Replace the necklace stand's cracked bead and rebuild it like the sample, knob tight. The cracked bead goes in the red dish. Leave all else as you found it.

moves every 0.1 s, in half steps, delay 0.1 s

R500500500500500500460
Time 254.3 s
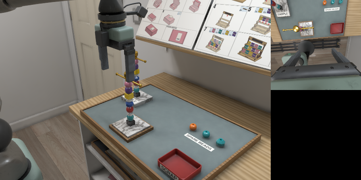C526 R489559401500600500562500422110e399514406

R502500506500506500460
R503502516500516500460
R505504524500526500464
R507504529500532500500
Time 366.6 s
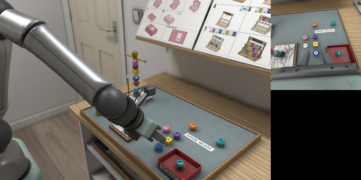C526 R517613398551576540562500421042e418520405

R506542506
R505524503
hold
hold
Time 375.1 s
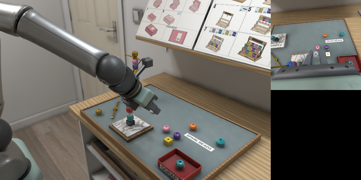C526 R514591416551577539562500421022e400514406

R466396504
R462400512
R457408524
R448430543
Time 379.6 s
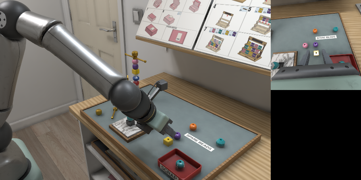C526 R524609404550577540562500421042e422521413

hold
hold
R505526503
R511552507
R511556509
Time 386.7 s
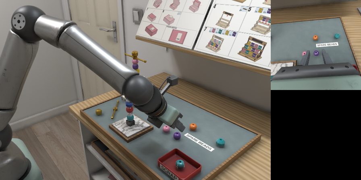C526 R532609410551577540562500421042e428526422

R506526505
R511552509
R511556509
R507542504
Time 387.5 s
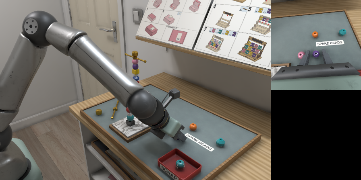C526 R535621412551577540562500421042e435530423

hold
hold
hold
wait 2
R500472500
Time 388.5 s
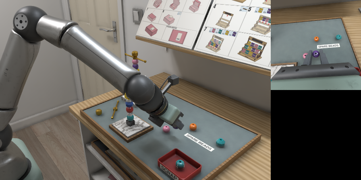C526 R532604412551577539562500421025e425524422

R449412509
R442414509
R442416509
R442416509
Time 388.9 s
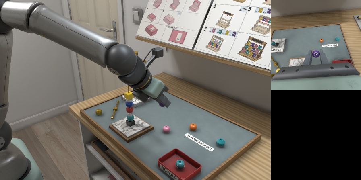C526 R519585414551576539562500421025e405516414

R441416512
R437420519
R437430532
R437448547
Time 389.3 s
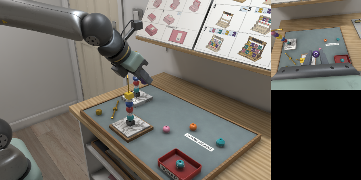C526 R506567419551576540562500421025e386514395

R440468556
R457498544
R478520525
R493518512
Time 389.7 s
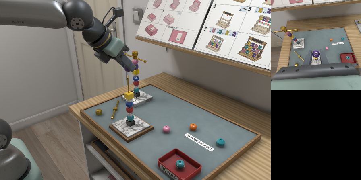C526 R496565428551577539562500421025e377515388

R497506503
hold
hold
R502514499
R502530499
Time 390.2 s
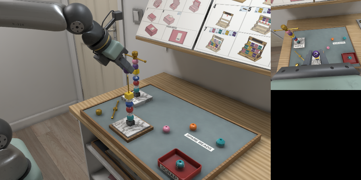C526 R496566428551577540562500421025e377515388

R500544500
R498550501
R500554500
R499552498
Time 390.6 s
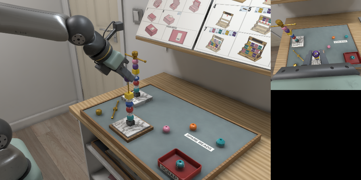C526 R496577429551577540562500421025e379515388

R500540500
R500526500
R500512500
hold
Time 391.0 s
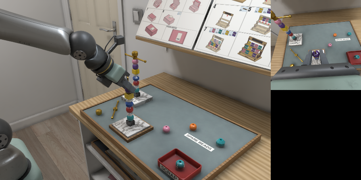C526 R496584428551577540562500421025e380514389

hold
R500502500500500500517
hold
R500500500
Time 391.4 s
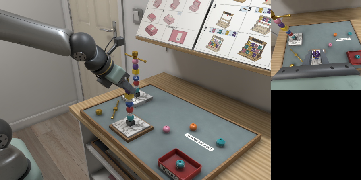C526 R496585428551576540562500421042e380514389

hold
R488494489
R467486473
R464490457
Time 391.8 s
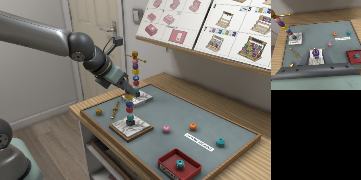C526 R494584427551577540562500421042e379515388

R483506445
R517528445
R551548453501500502500
R565556472e586484564
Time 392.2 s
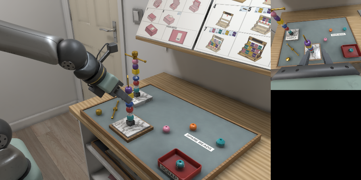C526 R493587415551576540562500421042e375516383

R558548493e582486598
R549534504e579496635
R550532508e584510644
R563538516499500498500
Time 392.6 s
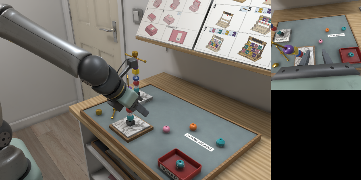C526 R507597414550577540562500422042e398514412

R578552524
R576554529
R563544522
R538524514
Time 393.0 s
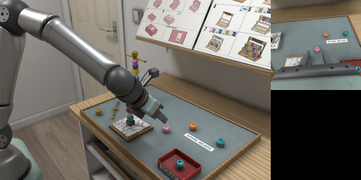C526 R523608419550577540562500422042e419523429

R512508507
hold
hold
R501500502
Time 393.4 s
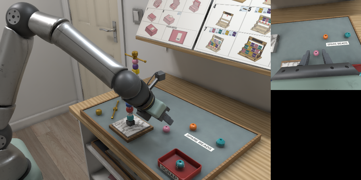C526 R525609420550577540562500421042e421524430

hold
hold
hold
R506526505
R511552507e533522519
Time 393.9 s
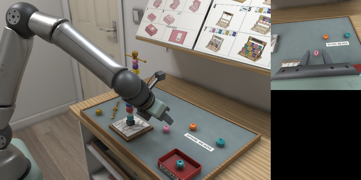C526 R525609420550577540562500421042e421524430

R511556507
R508542506
R505522503
hold
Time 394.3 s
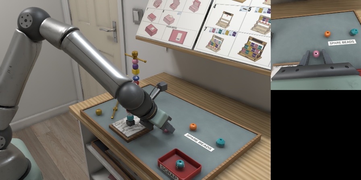C526 R527620422550577540562500421042e428529434

hold
R500500500500500500460
R500500500500500500460
R500500500500500500469
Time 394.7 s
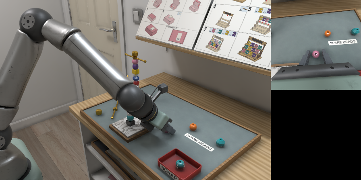C526 R527621422550577540562500421026e428529434

hold
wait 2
R500474500
R498446501
R489422499
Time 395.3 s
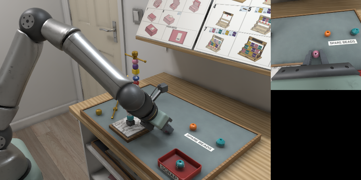C526 R527617422551577540562500421026e425527432

R482412495e444470482
R470406492e436468476
R464410492e430464463
R457412490e424466450
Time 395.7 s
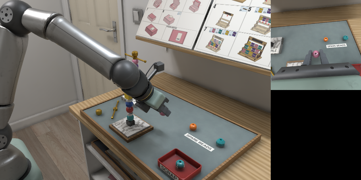C526 R522597421551577540562500421026e411519426

R457414490e422470438
R460424491e429476425
R464434492e435480390
R463440497501500502500e440492351
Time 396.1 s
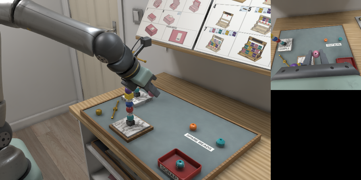C526 R513579419551577540562500421026e394514407

R456436505
R447428518499500498500
R441446541
R448474549
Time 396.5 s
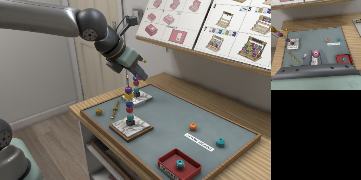C526 R502565421551576540562500421026e382515384

R466504538
R484522522
R495518510
R499506502
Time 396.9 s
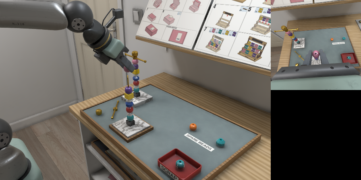C526 R496566428550577540562500421026e379516382

hold
hold
R500514500
R500530500
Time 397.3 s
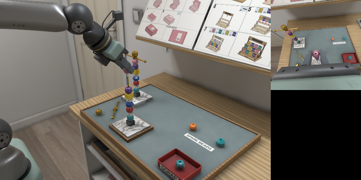C526 R496567428550577540562500422026e379516382

R500542500
R500548500
R500542500
R500530500
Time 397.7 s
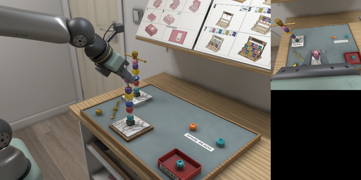C526 R496577428550577540562500422026e380516382

R498516501
hold
hold
hold
R499500498500500500516
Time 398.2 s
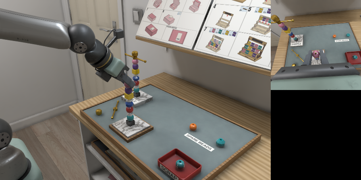C526 R496579429550576540562500422026e380516383

hold
hold
hold
hold
R501500502e499498511
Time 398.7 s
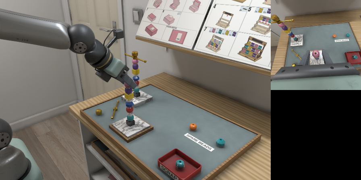C526 R496579428550576540562500422042e380516382

Re498496520
R498500499
R481492485e477502494
R462486472498500501492e459508477
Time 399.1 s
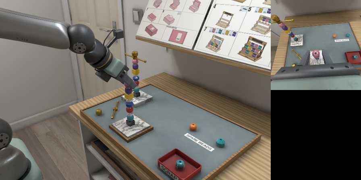C526 R494578427550577540562500422042e378516384

R456494480495494504500
R464510498489486505500e482504497
R476528524484480509500e506494527
R481540541479476513500
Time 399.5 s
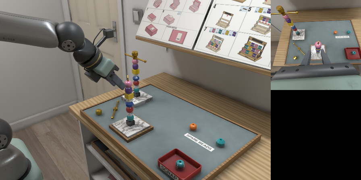C526 R486580427544581538569497428034e374516383

R488546550477474513500
R489546552477472513500
R488546550479472513500
R488546550479474513500
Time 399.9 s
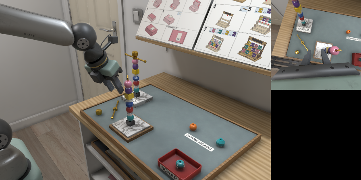C526 R483590438528591530583493445034e383514394

R487544548479474513500
R490544549477472513500
R489544547477472513500
R489544547479474513500
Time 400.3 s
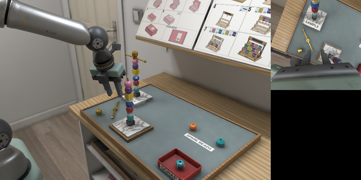C526 R481600448513597518593494464034e392514408

R489544547479474513500
R489542547478474511500
R491536540480476510500
R493528531486480509500
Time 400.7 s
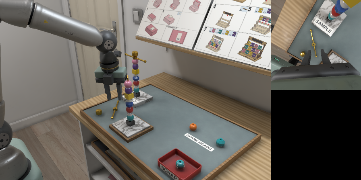C526 R478609458502600503599498484034e400516422

R497516518493490504500
hold
R500500500500500500500
hold
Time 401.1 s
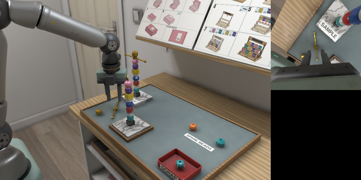C526 R478611460500600500599500488034e402517425

hold
hold
R500526500
R500550500
R500552500
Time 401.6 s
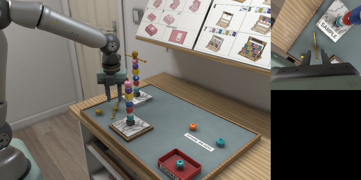C526 R478615460500600500599500488034e404518427

R500538500
R500522500
hold
hold
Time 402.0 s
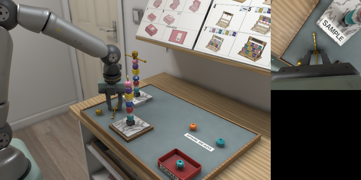C526 R478622461500600500599500488034e405519429

R500500500500500500466
hold
hold
hold
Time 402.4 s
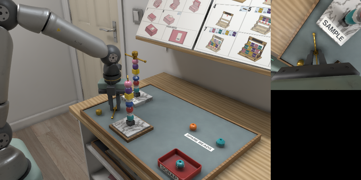C526 R478622460500600500599500488017e405519429

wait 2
R500472500
R501442498500498500500
R503418489500492500500
R506406479500484500500
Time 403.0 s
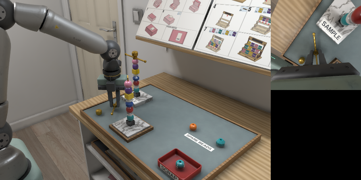C526 R478614460500600500599500490017e402517424

R511402467500474500500
R515408460498468501500
R516412457498466501500
R516412455500464500500
